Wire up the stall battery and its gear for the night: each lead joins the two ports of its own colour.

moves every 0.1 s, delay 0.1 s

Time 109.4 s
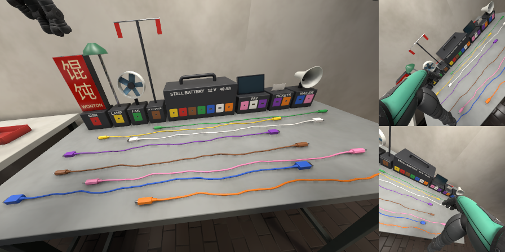C531 R554489292501600499520500598096t515488623i521606624m504606625r487607622l472604602e602492228 L448488298499600500480500402096t515512623i521394624m504394625r487393622l472396602e387502260 E512509

hold
R500496498 L500496498
R499488497501500500500e499496507 L499489497501500500500e499490497
R499479496e499490510 L499480496e499481495
R499472496e497483508 L499473495e500475496
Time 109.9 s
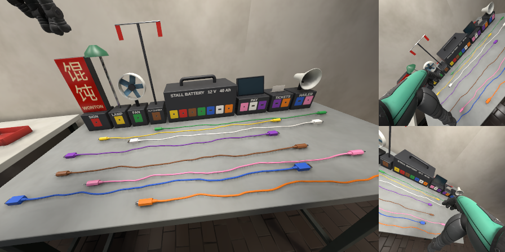C529 R554488293501600501520499598096t515488623i521606624m504606625r487607622l472604602e602495231 L448488300499600501480501402096t515512623i521394624m504394625r487393622l472396602e388503261 E512509

R500471497e495481506 L500471497e503475500
R500475500e496480503 L500474500e503477500
R500479501e497480500 L500478502500500500500e501479499
R500481501e498481498 L500481501e500481499
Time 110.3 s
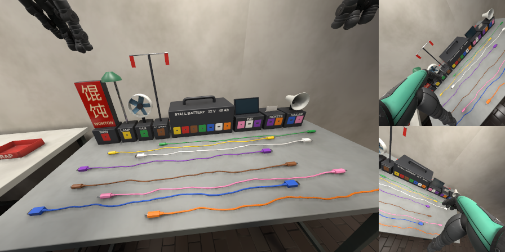C526 R556491299501600500521500598096t515488623i521606624m504606625r487607622l472604602e602501240 L450491306499600501479501402096t515512623i521394624m504394625r487393622l472396602e390507268 E512509

R500480501e498481499 L500480500e500481499
R500480501e498481499 L500480501e501479499
R501481502e498481499 L501480502e501479499
R501486503e499483498 L501485503499500500500e499481497
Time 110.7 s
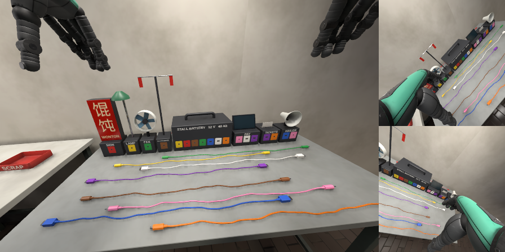C522 R558496306501600500521500598096t515488623i521606624m504606625r487607622l472604602e602506245 L451496314499600501478501402096t515512623i521394624m504394625r487393622l472396602e392512275 E512509

R501493504499500500500e500491500 L501493504e498488497
R501500503e500498502 L500500503
Re500503503 L500502502
hold
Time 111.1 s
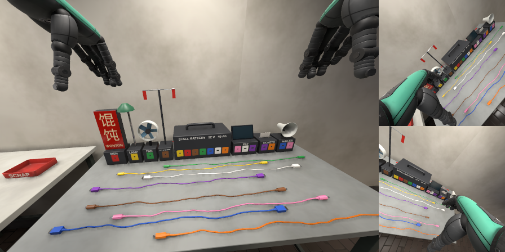C521 R559501310501600499521501598096t515488623i521606624m504606625r487607622l472604602e603509248 L452500318499600500478500402096t515512623i521394624m504394625r487393622l472396602e392515277 E512509

hold
hold
hold
Ri501500500r500492501l500499501
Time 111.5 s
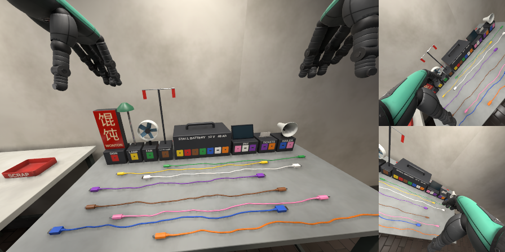C521 R558501310501600499521500598096t515488623i521606624m504606625r487607622l472604602e603509248 L452500317499600500478500402096t515512623i521394624m504394625r487393622l472396602e392514277 E512509

Ri502500500m501500500r500462496l502480507
R500499500m502500500r502437471l505448498
Ri502500500m502500500r502445450l507437471
Rr502472451l505457452
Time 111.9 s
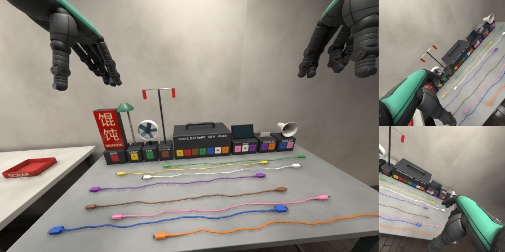C521 R558500310501600499521500598096t515488623i523605624m506606625r489545596l476553601e603509248 L452500317499600500478500402096t515512623i521394624m504394625r487393622l472396602e392514277 E512509

Rr501495472l502486460
Rl500500481
Rr500501497
R506505499500501500500t500505501i500492501m500494500r500500498l501500498e506501493
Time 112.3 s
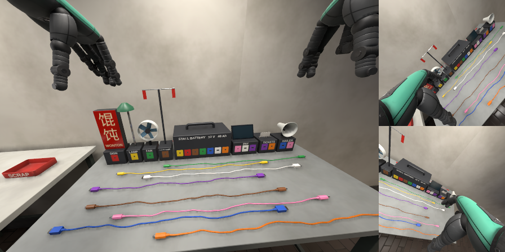C521 R558500310501600499521500598096t515488623i524605624m506606625r490540568l478539561e603509248 L452500317499600500478500402096t515512623i521394624m504394625r487393622l472396602e392514277 E512509

R517516497501503500500t500511501i500486501m500489500e517505480
R529527496501506501500t500511501i500486501m500488500e525510470
R537534495501507501500t500513500i500489500m500488500e528519467
R541538494501507501500t500512500i500489500m500488500
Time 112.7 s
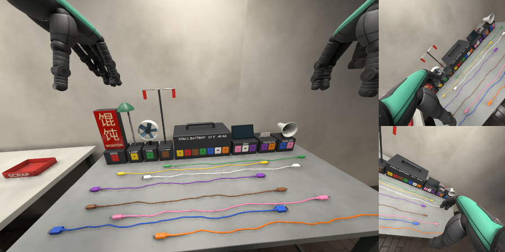C521 R569510309500600501528499596076t515500624i524590626m506593625r490540566l479539560e611513238 L452500317499600500478500402096t515512623i521394624m504394625r487393622l472396602e392514277 E512509

R545543494502508501500t500513500i500489500m500488500
R547545494502509501500t500513500i500489500m500488500
R548546493501509501500t500512500i500488500m500488500
R548546493501509501500t500510500i500488500m500488500
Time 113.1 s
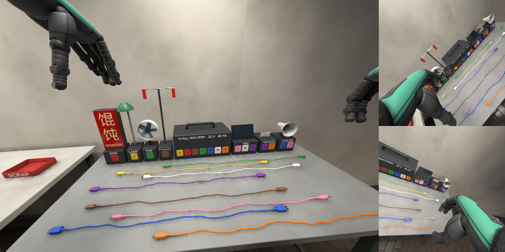C521 R588529306499600503539498592046t515516624i524576626m506578625r490540566l479539560e621527223 L452500317499600500478500402096t515512623i521394624m504394625r487393622l472396602e392514277 E512509

R548546494502509501500t500509500i500488500m500488500
R548546494502509501500t500509500i500494500m500489500
R548546494502509501500t500509500i500495500m500495500
R548546493502509501500t500503500m500496500
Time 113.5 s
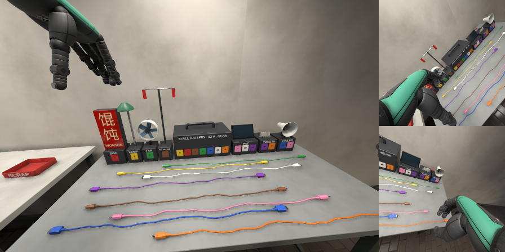C521 R608548303498600506551496586024t515526624i524565626m506565625r490540566l479539560e624537206 L452500317499600500478500402096t515512623i521394624m504394625r487393622l472396602e392514277 E512509

R548546493501509501500t500503500
R547545494501509501500t500507498i499496498m500495498r500500499l500500499
R545543494502509501500t500502500i500500499m501500500r501500500l500501500
R542540494502508501500i500501500m500501500r501500500l500500501
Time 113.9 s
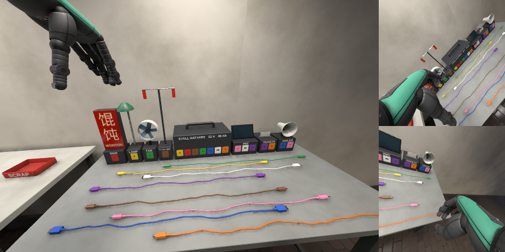C521 R627567300497600508561496579014t515532624i523561624m506562624r490540566l479539559e623542194 L452500317499600500478500402096t515512623i521394624m504394625r487393622l472396602e392514277 E512509

R538536495502507500500m500502501r500500501l500500501
R527526496501505500500r499500500
R513512498501503500500
hold
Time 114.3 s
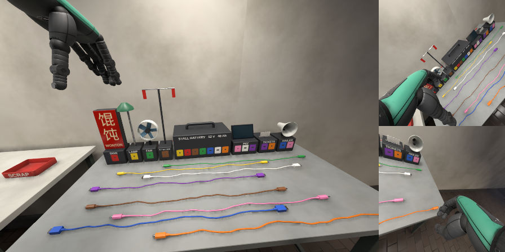C521 R639579299497599510567495574019t515530624i524564625m506564625r490540566l479539560e622542190 L452500317499600500478500402096t515512623i521394624m504394625r487393622l472396602e392514277 E512509

hold
hold
R500500500
hold
B501505507
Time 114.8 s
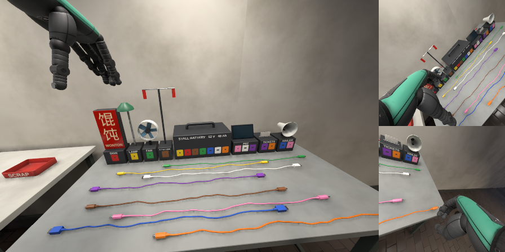C521 R639579299497599510567495574019t515530624i524564625m506564625r490540566l478539560e622542190 L452500317499600500478500402096t515512623i521394624m504394625r487393622l472396602e392514277 E512509

B502515518
B504527532
B505537544
B506546555
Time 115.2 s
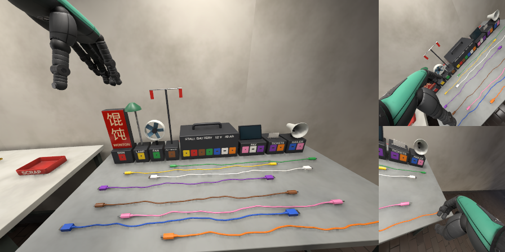C521 R638579299496599510567495574019t515530624i524564625m506564625r490540566l478539560e619542194 L452499317499600500478500402096t515512623i521394624m504394625r487393622l472396602e388514277 E512509

B506554564
B507560571
L498499499500500500500 B507564576
B507566579
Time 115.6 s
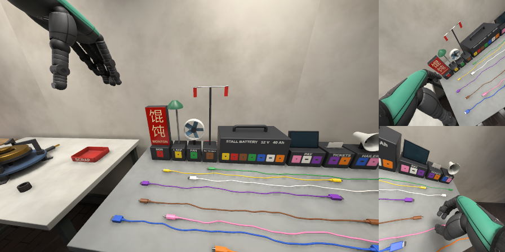C521 R638579299497599510567495574019t515530624i524564625m506564625r490540566l478539560e618542195 L452500317499600500478500402096t515512623i521394624m504394625r487393622l472396602e386514275 E512509

B506567580
B506565578
B506561574
B506556567
